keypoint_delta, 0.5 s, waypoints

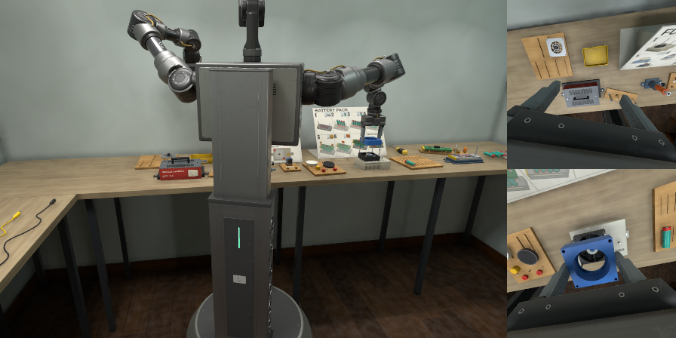R 602 405 1602, 0 100 0, 99 0 16, 80. L -300 217 1645, 0 100 0, 98 0 -19, 110. Base. Camera 1356, 0 34 94, 100 0 0

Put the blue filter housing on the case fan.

R500506500513500502487500498 L500500500 B500500500
